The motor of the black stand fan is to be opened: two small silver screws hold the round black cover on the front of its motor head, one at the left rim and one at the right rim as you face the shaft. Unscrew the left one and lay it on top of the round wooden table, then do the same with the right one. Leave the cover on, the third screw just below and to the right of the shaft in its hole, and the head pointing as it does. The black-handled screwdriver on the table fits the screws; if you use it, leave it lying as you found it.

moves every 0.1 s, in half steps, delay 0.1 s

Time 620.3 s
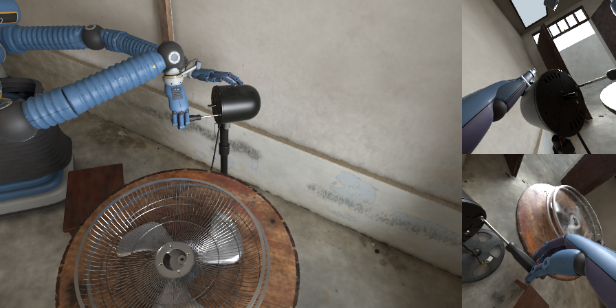C546 R466693472487597521533525409021t514526644i524562643m506562643r491546636e356659425 L500701513551565444428568514015t562380584i529354625m489347629r481358626e351690610

R499494509460496486500r498501499
R499498509475498491500
R500498504
hold
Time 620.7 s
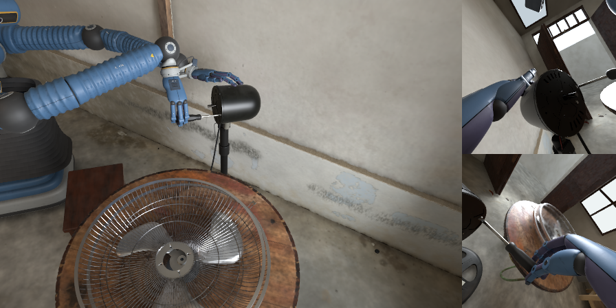C546 R466693472495600496535498406021t513526644i524562643m506562643r489547635e357654428 L500701513551565444428568514015t562380584i529354625m489347629r481358626e351690610

R502498499499498498500r501500501
hold
hold
hold
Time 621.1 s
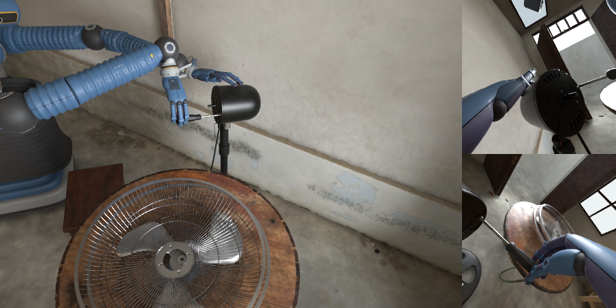C546 R466693472495600496535498407021t513526644i524562643m506562643r489547636e357654428 L500701513551565444428568514015t562380584i529354625m489347629r481358626e351690610

R496498500
R490496498503500501500r500499500
R492494492513500505500
R496496491530500509500
